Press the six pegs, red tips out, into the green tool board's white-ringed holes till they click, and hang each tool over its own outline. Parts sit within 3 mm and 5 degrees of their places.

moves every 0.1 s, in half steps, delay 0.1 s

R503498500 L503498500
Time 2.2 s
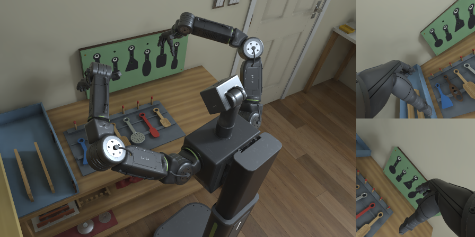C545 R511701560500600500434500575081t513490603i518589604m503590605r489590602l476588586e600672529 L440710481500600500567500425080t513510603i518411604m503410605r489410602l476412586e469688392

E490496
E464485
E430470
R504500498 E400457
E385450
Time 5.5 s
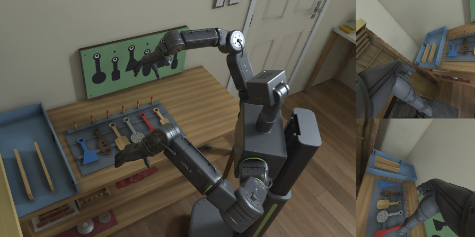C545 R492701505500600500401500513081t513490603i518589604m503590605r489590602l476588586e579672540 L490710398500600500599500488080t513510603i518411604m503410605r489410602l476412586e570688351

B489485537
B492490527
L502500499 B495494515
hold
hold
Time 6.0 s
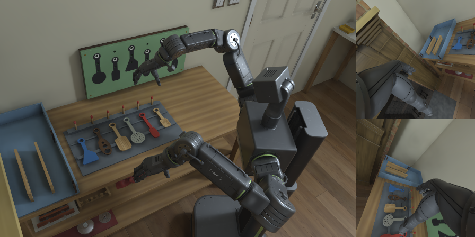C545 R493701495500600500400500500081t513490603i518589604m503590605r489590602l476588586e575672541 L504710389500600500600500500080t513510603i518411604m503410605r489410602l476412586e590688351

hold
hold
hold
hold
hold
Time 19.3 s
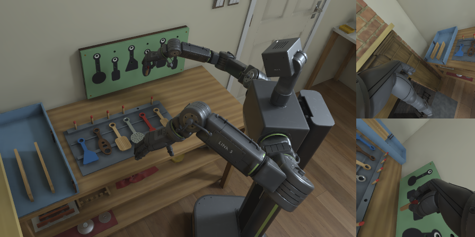C545 R492746583482594528402482498003t513531604i520546605m505549605r492535547l482535543e591728584 L505680389500600500600500500080t513510603i518411604m503410605r489410602l476412586e590659351

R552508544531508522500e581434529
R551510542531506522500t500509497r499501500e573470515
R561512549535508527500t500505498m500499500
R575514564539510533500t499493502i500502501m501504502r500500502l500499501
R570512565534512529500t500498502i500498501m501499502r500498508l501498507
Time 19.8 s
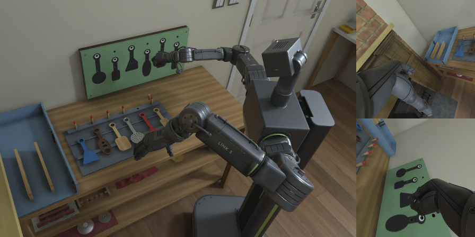C545 R502748593468580550406465496000t513537602i520544604m505544603r491536547l482535543e610721589 L504680389500600500600500500080t513510603i518411604m503410605r489410602l476412586e590658351

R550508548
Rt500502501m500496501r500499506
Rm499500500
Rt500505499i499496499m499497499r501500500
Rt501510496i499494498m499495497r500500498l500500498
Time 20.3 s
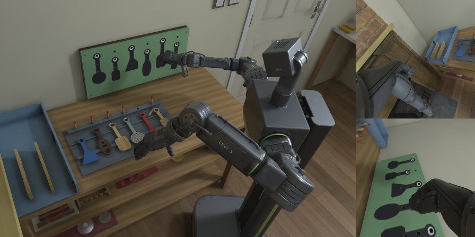C545 R509749601462570561410456496000t512534605i520543606m505543605r492534555l482533550e621734584 L504680389500600500600500500080t513510603i518411604m503410605r489410602l476412586e590658351

Rt501512495i498493497m500493497
Rt501504499i499498499m500497499r500500497
Rm500498499r500500498l500500499
R502498499t500499500i500504501m499497498l500500499
Rt500486502i502517503m499491488
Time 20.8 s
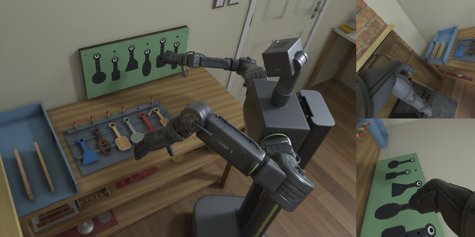C545 R509749601463570561410456496000t513535604i520542605m505542605r492534552l482533548e621735584 L505680389500600500600500500080t513510603i518411604m503410605r489410602l476412586e590658351

Rt500475503i499533502m499490472r500500501l501500500
Rt499466501i494540498m500495464r500500502l500500501
Rt501470498i493530496m501502473r500500503
Rt500476496i494517496r500500502l500500501
Rr500500502l500500501
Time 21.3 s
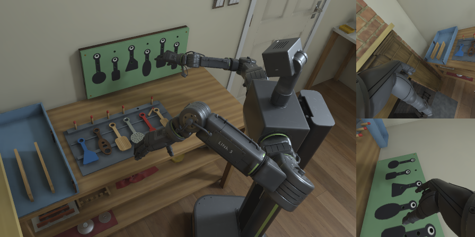C545 R509749601463570561410456496047t513500606i515585605m505534567r492534554l482533548e621735584 L504680389500600500600500500080t513510603i518411604m503410605r489410602l476412586e590658351

Rm500502497l500500501
R500500497t500503500i499498500l500500501
R495516484493502498500t500509499i499493501l500500501
R489538466482506493500t500512495i499488495
R478568439469510485500t500513489i500489491
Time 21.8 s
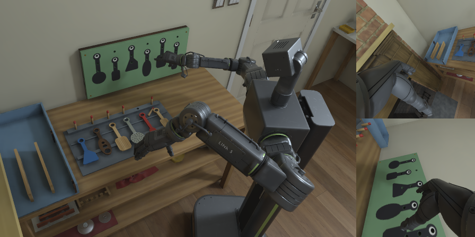C545 R509750600464571560410456497050t513497604i512582606m505536563r492534556l482533550e620735584 L504680389500600500600500500080t513510603i518411604m503410605r489410602l476412586e590658351

R469594418457514479500t500511488i500492488
R464610405451516474500t501511491i501492489
R461620397449518471500t501511496i501490494
R460622392447516469500t501510498i501490497
R459624391449516468500t501505499i501495499
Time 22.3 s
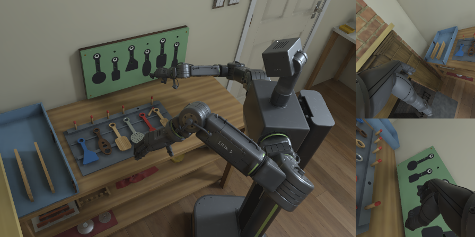C545 R502772582482591538405474519023t514515591i513565592m505536563r492534556l482533550e607741581 L504680389500600500600500500080t513510603i518411604m503410605r489410602l476412586e590658351

R464630400454514472500t500501500i501495500
R469632414462512476500i501495500
R480616443475508483500i500496500
R491590467486504491500t500503500i500498500
R498556487t500501500i500499500
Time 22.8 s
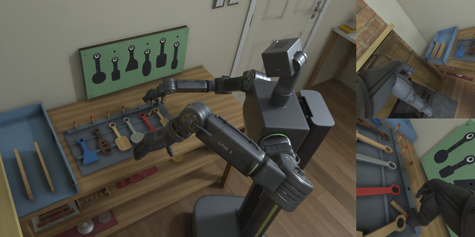C545 R496798564502599512405499531016t514518591i514558591m505536563r492534556l482533550e592756567 L504680389500600500600500500080t513510603i518411604m503410605r489410602l476412586e590658351

R501532494t500504499i500496499m500500498r500500498l500500499
Rt500501500i499500500m500500499r499500500l501500500
Rt500502499i500498499r500500499
Rt501501500i500502500m500500501r500500501l500500501
R501500502
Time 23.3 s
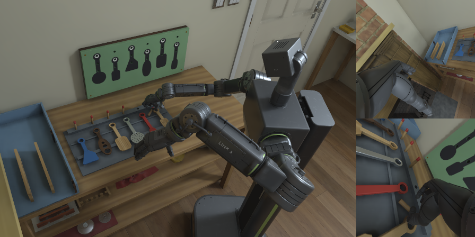C545 R496804563503599510405500532012t514522590i514556591m505536562r492534555l482533550e591758564 L504680389500600500600500500080t513510603i518411604m503410605r489410602l476412586e590658351

Ri500501501
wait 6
R503498500
hold
hold
R501516502500504500500
R501534502500506500500
R501544502500506500500
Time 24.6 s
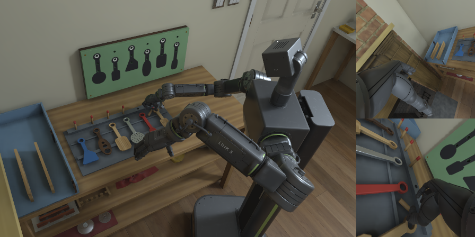C545 R496806563503599510405500533012t515522590i514557592m505536562r492534556l482533550e591759564 L504680389500600500600500500080t513510603i518411604m503410605r489410602l476412586e590658351

R501544502500504500500
R501538502
R502532499
R503520498
hold
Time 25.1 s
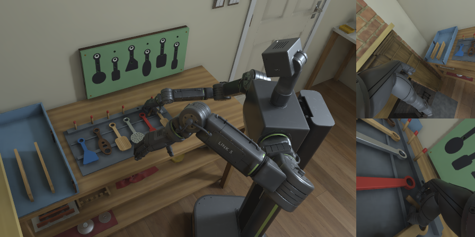C545 R496814563504599510406500535012t515522590i514557592m505536562r492534556l482533550e591761560 L504680389500600500600500500080t513510603i518411604m503410605r489410602l476412586e590658351

R503502500
hold
Rt500499501
hold
Rt499499501
hold
Rt499499500
Rt500498500
Rt500505500i500495500
Rt501504500
Ri501495500
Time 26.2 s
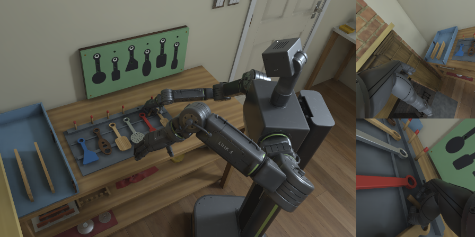C545 R496814563504599510406500535011t514522590i514556592m505536562r492534556l482533550e591761560 L504680389500600500600500500080t513510603i518411604m503410605r489410602l476412586e590658351

Rt501502500i501495500
Rt501502500i501495500
Rt500502500i500495500
Rt500503500i500495500
Rt500499499i500499499
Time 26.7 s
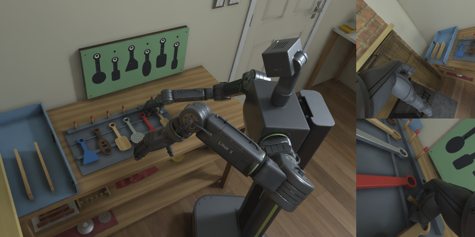C545 R496815563504599510406500535003t514526591i516549592m505536562r492534556l482533550e591761560 L504680389500600500600500500080t513510603i518411604m503410605r489410602l476412586e590658351

R503500500t501501499i501497498m500500499r500500499l501500499
R503502500t501503498i501496497m500500497r500500497l501500498
hold
Rt501504498i501496498m500500497l500500498
Rt501504499m500500497r500500498l500500498
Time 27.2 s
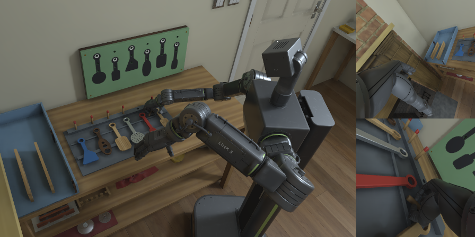C545 R496815563504599510406500535002t514527590i516547591m505536560r492534554l483533549e591761560 L504680389500600500600500500080t513510603i518411604m503410605r489410602l476412586e590658351

R500500500r500500498l500500498
Rm500500497r500500498l500500498
hold
Rr500500498l500501498
Rm500501499r500501498
hold
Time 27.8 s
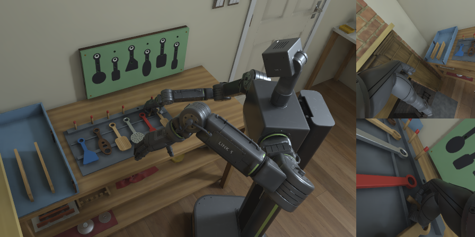C545 R496815563504599510406500535002t514527590i516547591m505537555r492534550l482534545e591761560 L504680389500600500600500500080t513510603i518411604m503410605r489410602l476412586e590658351

hold
R503472500
R504442499m500500499r500501499
R512402503500502500500
R526378505t501503499i500497499m501500500
R556376511500506500500m500500501r499500500
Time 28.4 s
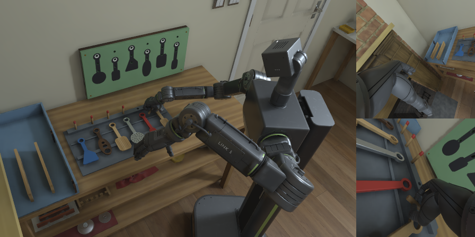C545 R496807563504599510406500535002t515527590i516547591m505537554r492535548l482534544e592760562 L504680389500600500600500500080t513510603i518411604m503410605r489410602l476412586e590658351

R589396516500508500500i500496499e565446571
R622442524499512498500t500505498i500495498e595434579
R643490529499514498500e619434571
R653532529499514498500m500500499r500501500
R649560527499514498500
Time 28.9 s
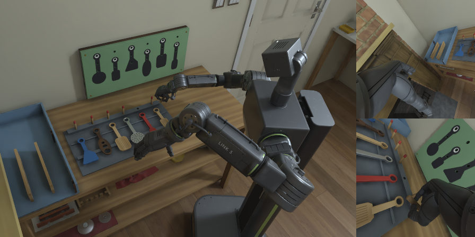C545 R514790567504599510409499541002t515527590i515547592m505537555r491535549l482534544e607749576 L504680389500600500600500500080t513510603i518411604m503410605r489410602l476412586e590659351

R634586523500512497500
R610600521500512497500e599518469
R575594514
R543576508
R520550503t501504499
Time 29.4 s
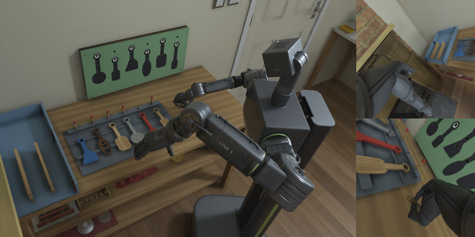C545 R539806572505599509412500548002t515527590i515547592m505537554r491536549l482534544e630748575 L505680389500600500600500500080t513510603i518411604m503410605r489410602l476412586e590658351

R508528501t501503499i501497498m500500501
R504512499m500500502r500499501l500500501
R503504500t500503499
Rm500500502r500499502
hold
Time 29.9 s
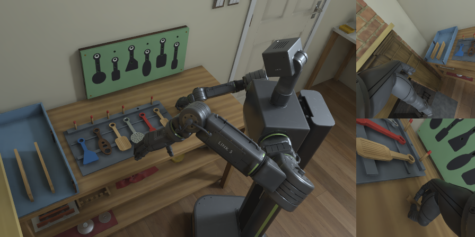C545 R541813572505599509413500549003t515527590i516547592m505537555r491535549l482534545e632750573 L504680389500600500600500500080t513510603i518411604m503410605r489410602l476412586e590658351

hold
R502508499
R502516499t500504499i500496498
R502520499
R502518499
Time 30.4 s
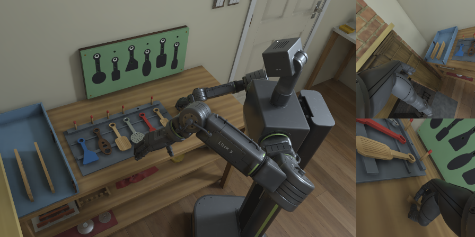C545 R541814573506599509413500549002t514527590i516547592m505537557r491535551l482534545e632751572 L504680389500600500600500500080t513510603i518411604m503410605r489410602l476412586e590658351

R502512499r500500499
Rt501503499i501497499
Rt500501500i500499500r500501500
Rt500499500i500501500r500500501
Rt500498500i500501500
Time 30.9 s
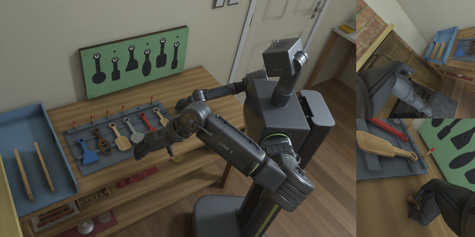C545 R542817572505599509413500549002t514527590i516547592m505537557r491535550l482534545e631752571 L505680389500600500600500500080t513510603i518411604m503410605r489410602l476412586e590658351

Rt500498500i500502500
Rt500497500i499503500
Rt500494501i499508500m500500501l500500501
Rt500492500i498513499m500500502r500500502
Rt500496500i498513499l500500501
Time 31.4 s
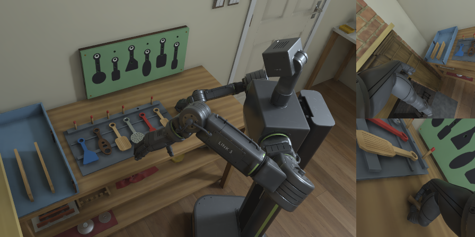C545 R541817572506599509413500549009t514523591i515551592m505537557r491535551l482534545e631752571 L504680389500600500600500500080t513510603i518411604m503410605r489410602l476412586e590658351

Ri499508499m500499504l500500501
R500496500t500501500i500501500r500500502l500500501
R501480502500500503500t500501500i500497501m500500503l500500501
R502464503495500504500t500503500i500498501r500499503l501499503
R509454513483498510500t500501500m500500501r500499502
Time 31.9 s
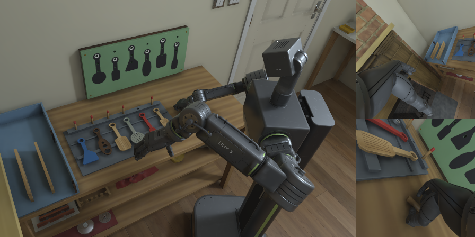C545 R541816572505599509413500549017t514519591i514561591m505536561r492534554l481534547e631752571 L504680389500600500600500500080t513510603i518411604m503410605r489410602l476412586e590658351

R517454523467498517500t500504499i500498499m500500499r500499500l501499501
R523462535452498526500t500500499i500497500m500500501r500501500l500500501
R527472540443500530500i500498500m500500501r500501500
R523480538445502530500t500502500i500496499m500500499r500500499l500500499
R515484531456504528500t500499501i500499500m500500499r500499500l501500500
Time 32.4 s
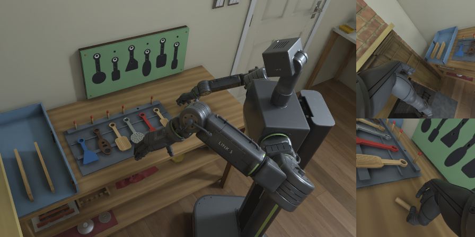C545 R544809576493599485412501548014t514521590i514558592m505537562r492534555l482533550e639741577 L504680389500600500600500500080t513510603i518411604m503410605r489410602l476412586e590658351

R508490521471504519500t500502500i500497499r500500499
R505494514t500499500i500501500m500500501r500500501l500500501
R505496506i500501500
hold
hold
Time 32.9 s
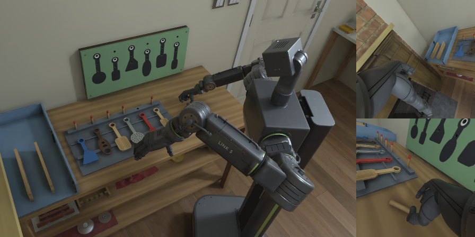C545 R546807580481592466413500549012t514522590i514557591m505537562r492534555l482533550e640731581 L504680389500600500600500500080t513510603i518411604m503410605r489410602l476412586e590658351

hold
hold
R505516496500498500500
R507534492501496502500
R507544492
R506544495
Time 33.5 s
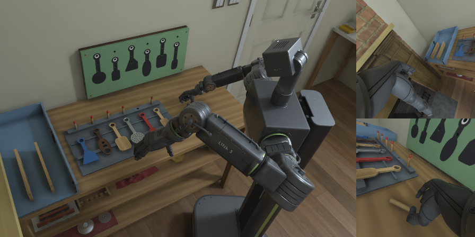C545 R546809580481592466412500548013t514521590i514557591m505537562r492534556l482533550e640731581 L504680389500600500600500500080t513510603i518411604m503410605r489410602l476412586e590658351

R505538496
R503532498
R502520499
R502510499
hold
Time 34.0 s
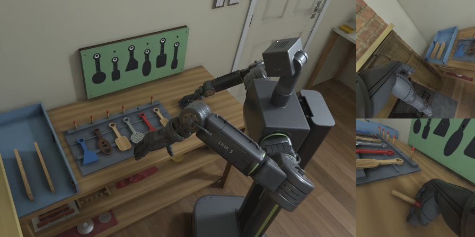C545 R547817579481592466412500547013t514521590i514557591m505537562r492534556l482533550e638735580 L504680389500600500600500500080t513510603i518411604m503410605r489410602l476412586e590658351

hold
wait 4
R502500499
hold
Rt500503500i500497500
R502500499t500504500i500496500
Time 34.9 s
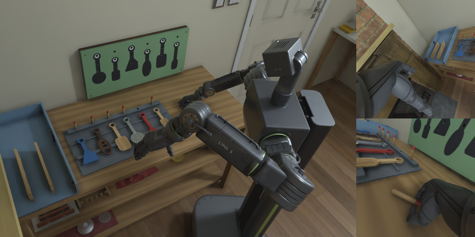C545 R547817579481592466412500548013t514521590i514557591m505537562r492534556l482533550e638736580 L504680389500600500600500500080t513510603i518411604m503410605r489410602l476412586e590658351

Ri500496500
Rt501503500i501496500
R502500499i501496500
Rt500502500i500496500
Rt500502500i500495500
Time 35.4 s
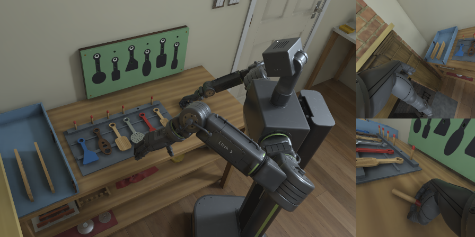C545 R547817579481592466412500548005t515526590i515551591m505537562r492534556l482533550e638736580 L504680389500600500600500500080t513510603i518411604m503410605r489410602l476412586e590658351

Rt500503500i500501500
hold
Rt500500499i500498499r500500499
Rt500502498i501494498m500500498r500500498l500500498
Rt500501499m500500497r500500497l501500498
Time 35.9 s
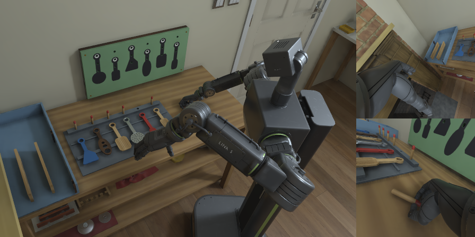C545 R547817579481592466412500548003t515528590i515550591m505537562r492534555l482533550e638736580 L504680389500600500600500500080t513510603i518411604m503410605r489410602l476412586e590658351

R502500499i500497500
Rm500500497r500500498l500500498
R500502497r500500498l500500498
Rr500501498
R502500499l500501499
Ri500498499
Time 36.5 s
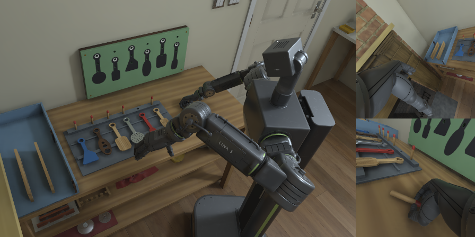C545 R547817579481592466412499548003t515527590i515548592m505537558r492534551l482533546e638736580 L505680389500600500600500500080t513510603i518411604m503410605r489410602l476412586e590658351

Rt501503499i501497499m500500499
Rt501504499i501496499r500501499l500500499
R502500499m500500498
Rt500505499i500496498r500501498
Rm500501498l500501499
Rt500504499
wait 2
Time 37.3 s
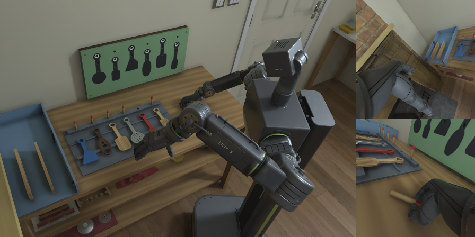C545 R547817579481592466412500548002t515528590i515548592m505538555r492536549l482535544e638736580 L504680389500600500600500500080t513510603i518411604m503410605r489410602l476412586e590658351

R502472499502498499500
R502440499506496501500
R502400499522488503500
R503378500542478506500e561488478
R504384502563470508500e565522457
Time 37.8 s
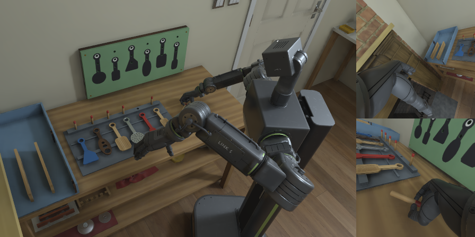C545 R546807579482594471410496544002t515528590i515548592m505538555r492536549l482535544e641733580 L504680389500600500600500500080t513510603i518411604m503410605r489410602l476412586e590658351

R504404505576464509500e557546446
R504432505582464504500e542550449
R504452505586466502500e526542458
R502468503585470497500
R502480503585474494500
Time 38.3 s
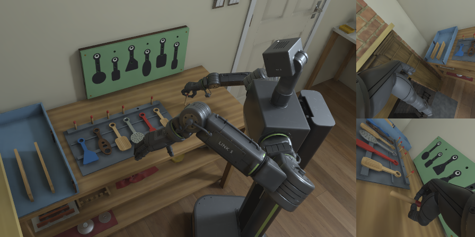C545 R547791582480596519403478513002t515528590i515548592m505538555r492536549l482535544e651739571 L504680389500600500600500500080t513510603i518411604m503410605r489410602l476412586e590658351

R502486503583480491500
R504492505583484488500
R502498506581490485500
R500508507580494483500
R500522507575500484500
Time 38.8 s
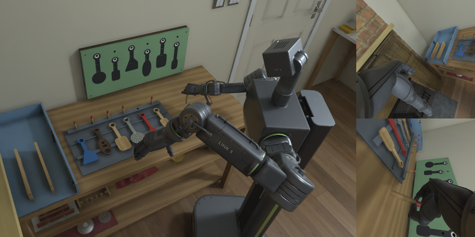C545 R547789584482571567402486488002t515528590i515548592m505538555r492536549l482535544e652748564 L504680389500600500600500500080t513510603i518411604m503410605r489410602l476412586e590658351

R500538507568504485500e478564447
R501548504553506488500e478556449
R501552502536506491500e481544457
R502542499
R502528499
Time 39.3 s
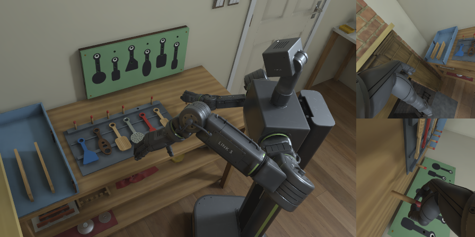C545 R547796586489541591401500488002t515528590i515548592m505538555r492536549l482535544e648760554 L504680389500600500600500500080t513510603i518411604m503410605r489410602l476412586e590658351

R503514500503500500500
hold
hold
hold
hold
R500506500494500502500
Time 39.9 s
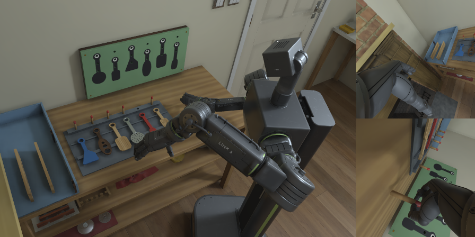C545 R547799586490539592401500488002t515528590i515548592m505538555r492536549l482535544e647762552 L504680389500600500600500500080t513510603i518411604m503410605r489410602l476412586e590658351

R497514500489500506500
R497518500489500506500
R500516500
R502510499496500501500
hold
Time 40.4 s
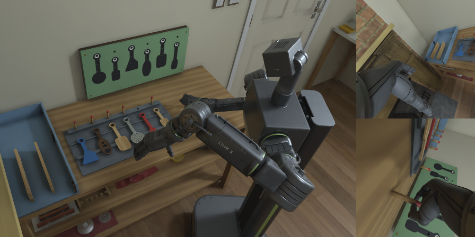C545 R547801586489543590401497489002t515528590i515548592m505538555r492536549l482535544e647762551 L504680389500600500600500500080t513510603i518411604m503410605r489410602l476412586e590658351

hold
hold
Rt501503499i500497499r500500499
Rt500501500i500499500r500500499
Rt500499500i500501500r500500501
